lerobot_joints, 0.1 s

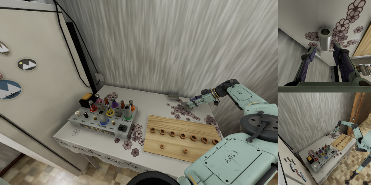R joints 51 104 -117 51 -23 78 88, 856 -170 74, 12 61 -79, -98 19 0, 53. Torso joints 574. Base. Head 20 38. Camera 237 30 566, 74 27 -62, 34 -94 0
{"j1.pos": 50.5, "j2.pos": 104.5, "j3.pos": -116.9, "j4.pos": 51.0, "j5.pos": -22.6, "j6.pos": 78.4, "j7.pos": 87.6, "grip.pos": 44, "t1.pos": 573.6, "forward.pos": 0.0, "left.pos": 0.0, "turn_left.pos": 0.0, "pan.pos": 20.1, "tilt.pos": 38.0}

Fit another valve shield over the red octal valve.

{"j1.pos": 50.5, "j2.pos": 103.8, "j3.pos": -117.0, "j4.pos": 50.7, "j5.pos": -23.0, "j6.pos": 78.5, "j7.pos": 86.8, "grip.pos": 44, "t1.pos": 573.6, "forward.pos": -0.1, "left.pos": 0.1, "turn_left.pos": 0.0, "pan.pos": 20.1, "tilt.pos": 38.0}
